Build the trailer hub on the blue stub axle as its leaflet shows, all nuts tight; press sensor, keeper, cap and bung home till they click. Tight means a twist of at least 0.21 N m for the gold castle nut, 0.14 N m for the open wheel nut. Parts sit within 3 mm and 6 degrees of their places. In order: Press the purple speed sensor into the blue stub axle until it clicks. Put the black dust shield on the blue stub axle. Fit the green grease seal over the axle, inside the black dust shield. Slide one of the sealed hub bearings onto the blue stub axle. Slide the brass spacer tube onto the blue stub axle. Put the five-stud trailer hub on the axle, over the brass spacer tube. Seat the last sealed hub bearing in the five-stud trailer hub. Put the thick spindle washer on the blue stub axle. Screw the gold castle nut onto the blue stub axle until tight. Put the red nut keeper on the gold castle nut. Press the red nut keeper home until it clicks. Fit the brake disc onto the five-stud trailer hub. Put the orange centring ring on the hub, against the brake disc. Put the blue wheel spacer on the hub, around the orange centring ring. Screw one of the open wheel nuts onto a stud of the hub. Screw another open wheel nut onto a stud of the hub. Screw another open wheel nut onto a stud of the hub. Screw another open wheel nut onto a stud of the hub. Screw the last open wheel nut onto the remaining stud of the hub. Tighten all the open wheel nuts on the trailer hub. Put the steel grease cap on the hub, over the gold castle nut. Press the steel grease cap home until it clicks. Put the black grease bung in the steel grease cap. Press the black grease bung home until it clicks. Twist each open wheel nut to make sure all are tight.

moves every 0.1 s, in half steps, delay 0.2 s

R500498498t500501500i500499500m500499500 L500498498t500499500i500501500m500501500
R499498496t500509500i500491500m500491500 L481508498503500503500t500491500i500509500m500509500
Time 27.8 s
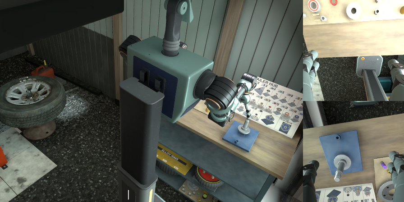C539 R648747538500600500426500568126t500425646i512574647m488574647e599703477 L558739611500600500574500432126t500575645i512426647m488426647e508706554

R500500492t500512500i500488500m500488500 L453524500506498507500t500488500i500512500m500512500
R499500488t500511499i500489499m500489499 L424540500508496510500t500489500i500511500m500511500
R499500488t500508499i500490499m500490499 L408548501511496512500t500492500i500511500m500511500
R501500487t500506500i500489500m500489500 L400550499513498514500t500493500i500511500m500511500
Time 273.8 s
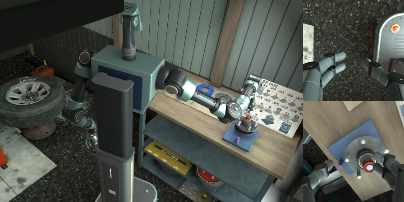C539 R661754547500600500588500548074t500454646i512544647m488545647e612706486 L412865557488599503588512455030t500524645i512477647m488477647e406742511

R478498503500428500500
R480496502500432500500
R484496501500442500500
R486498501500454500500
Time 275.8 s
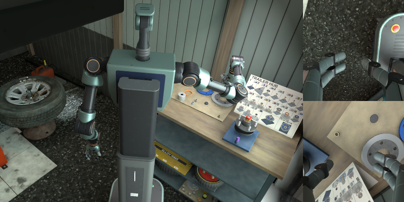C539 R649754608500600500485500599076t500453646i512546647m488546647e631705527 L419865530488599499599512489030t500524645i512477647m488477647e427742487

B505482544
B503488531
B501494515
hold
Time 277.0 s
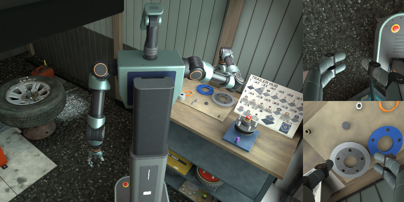C539 R640756634500600500460500592076t500453646i512546647m488546647e635705555 L426865519488599497599512505030t500524645i512477647m488477647e443742477

R512532489502434500500
R510532490502434500500
R510534490500432500500
R510532490500434500500
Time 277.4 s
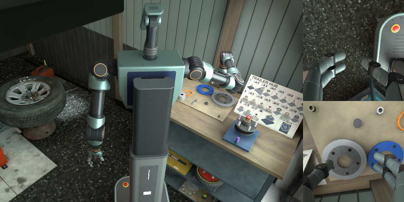C539 R642762632500600500424500565076t500453646i512546647m488546647e636706553 L425865519488599497599512506030t500524645i512477647m488477647e443742477

R510534490500432500500
R510532490502432500500
R510532490502432500500
R512532489500434500500
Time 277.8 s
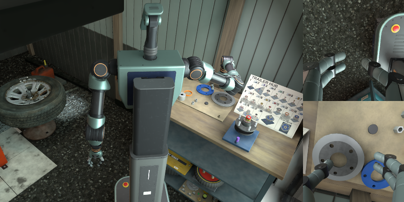C539 R645770630499600500402499521076t500453646i512546647m488546647e635708551 L425865519488599497599512506030t500524645i512477647m488477647e443742477

R510532490500434500500
R510532490500434498500
R510532490502432498500
R510532490502436500500
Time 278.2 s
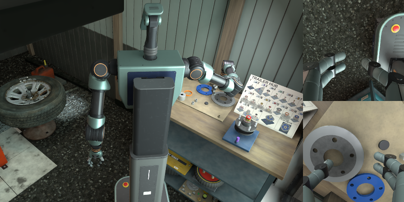C539 R647777628499600500404499473076t500453646i512546647m488546647e634710550 L425865519488599497599512506030t500524645i512477647m488477647e443742477

R508528490500444500500
R507520492500456500500
R503508495500476500500
hold
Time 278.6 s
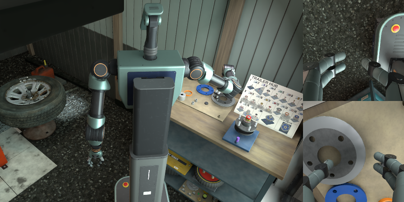C539 R649784626500600500424500436076t500453646i512546647m488546647e633713550 L425865519488599497599512506030t500524645i512477647m488477647e443742477

R498498498
hold
R498502498
R498524498502498500500
R496548499
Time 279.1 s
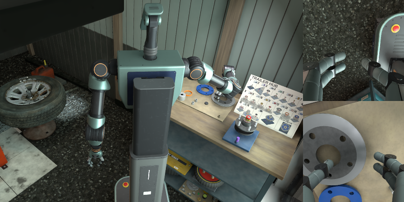C539 R650785626500600500428500430076t500453646i512546647m488546647e632713550 L425865519488599497599512505030t500524645i512477647m488477647e443742477

R496554499
R498542498
R498524498500500498500
R498508498
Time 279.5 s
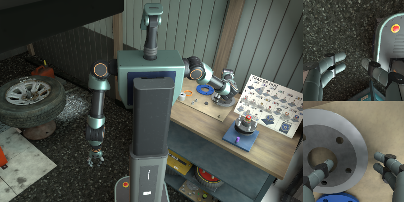C539 R649793626499600500429500430076t500453646i512546647m488546647e629718551 L425865519488599497599512506030t500524645i512477647m488477647e443742477

hold
hold
Rt500505500i500495500m500496500
hold
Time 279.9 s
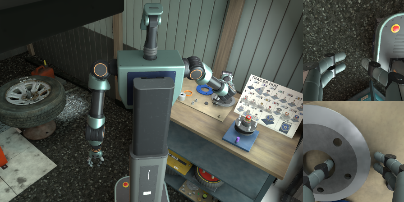C539 R649797626500600500429500430076t500453646i512546647m488546647e627720552 L425865519488599497599512505030t500524645i512477647m488477647e443742477

Ri500495500m500495500
Rt500504500i500495500
Rt500504500i500495500m500495500
Rt500505500i500495500m500495500
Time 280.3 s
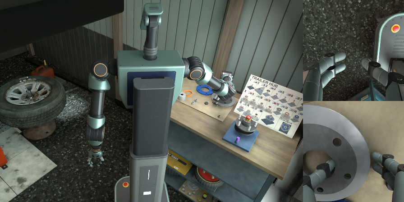C539 R649797626500600500429500430068t500458646i512541647m488544647e627720552 L425865519488599497599512506030t500524645i512477647m488477647e443742477

Rt500499500i500495500m500495500
Ri500495500m500495500
Ri500501500m500495500
Ri500501500m500495500
Rm500495500
Rm500495500
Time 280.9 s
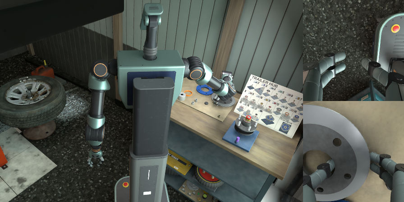C539 R649797626500600500429500430063t500458646i512537647m488538647e627720552 L425865519488599497599512506030t500524645i512477647m488477647e443742477

Rm500495500
Rm500495500
Rt500501500i500499500m500499500
Rt500516497i500488498m500488497
Rt500531492i500477495m500477494
Rt500540486i500469491m500468491
Rm500469491
Rt500540485i500468490m500467490
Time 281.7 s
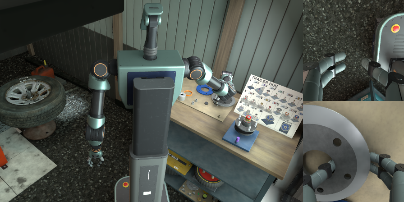C539 R649797626500600500429500430056t500461645i512535646m488535646e627720552 L425865519488599497599512506030t500524645i512477647m488477647e443742477

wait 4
R500496500
hold
hold
R500488502498500502500
R500480502495500505500
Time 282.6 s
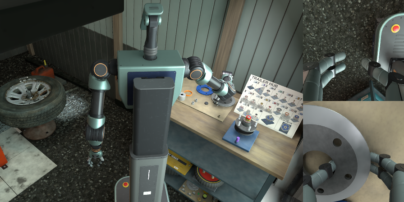C539 R649797626499600499429499430055t500462645i512535646m488535646e627720553 L425865519488599497599512506030t500524645i512477647m488477647e443742477

R501472504493500508500
R500472502491500508500
R502480502491500508500
R502492502490500510500
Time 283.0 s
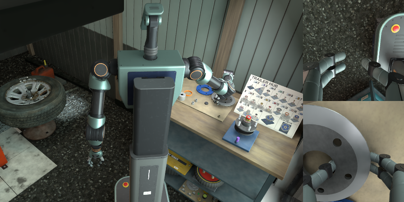C539 R650795626495600495429493430055t500462645i512535646m488535646e626719556 L426865519488599497599512506030t500524645i512477647m488477647e443742477

R502498502490500510500
R500498500490500510500
R498496498
hold
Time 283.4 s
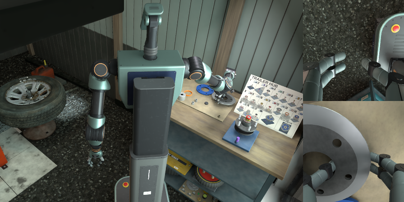C539 R650794627487598488430482431054t500463645i512535646m488535646e622718565 L425865519488599497599512505030t500524645i512477647m488477647e443742477

hold
hold
R500480498503500497500
R498468498507500492500
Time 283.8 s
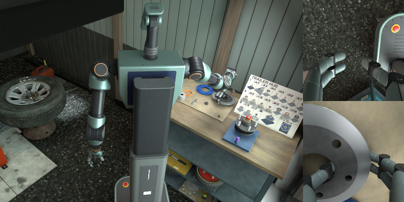C539 R650794627484598485430478432053t500464644i512534646m488534646e621717569 L425865519488599497599512505030t500524645i512477647m488477647e443742477

R497460497514500487500
R497456497519500482500
R497446495522500479500
R493448495520500481500
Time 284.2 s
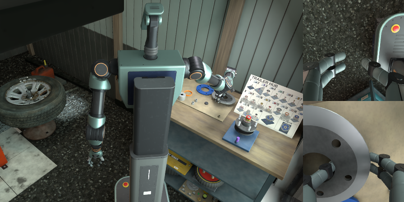C539 R650791627488599488429483431054t500463645i512534646m488534646e624718562 L426865520488599497599512505030t500524645i512477647m488477647e443742477

R493464497515498486500
hold
hold
hold
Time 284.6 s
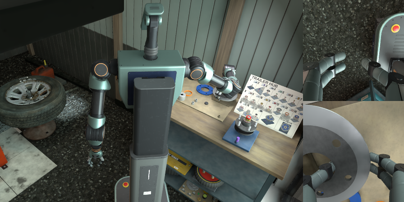C539 R650784626498600498429498430054t500463645i512534646m488534646e632713550 L425865519488599497599512506030t500524645i512477647m488477647e443742477

R485466499503502497500
R471444498502504498500
R451428498503506495500
R436424498505508495500
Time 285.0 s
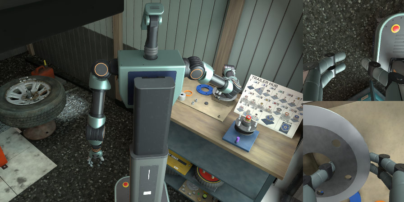C539 R649783626498600498429497430054t500463645i512534646m488534646e633712550 L426865520488599497599512505030t500524645i512477647m488477647e443742477

R428422499507510494500
R428420499505510495500
R428420499505510495500
R432426498505510495500
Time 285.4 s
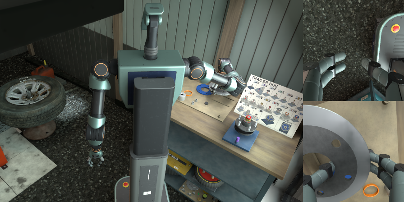C539 R637770627499600499425498434054t500463645i512534646m488534646e637706548 L425865519488599497599512505030t500524645i512477647m488477647e443742477

R442436498503508497500
R455448500503506497500
R475468499
hold
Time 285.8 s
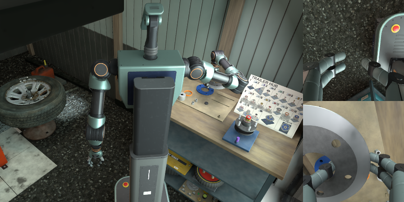C539 R623757627499600499420499439054t500463645i512534646m488534646e639702549 L425865519488599497599512505030t500524645i512477647m488477647e443742477

hold
R500488498
B502503494
B505507484
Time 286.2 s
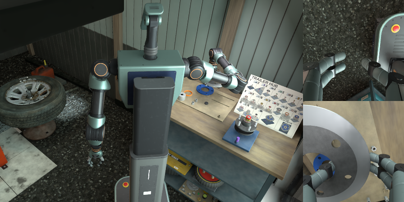C539 R621754627499600499420498441054t500463645i512534646m488534646e638703550 L425865519488599497599512505030t500524645i512477647m488477647e443742477

R495488497 B509512472
B512516461
B516521450
R496490499505502493500 B519524442
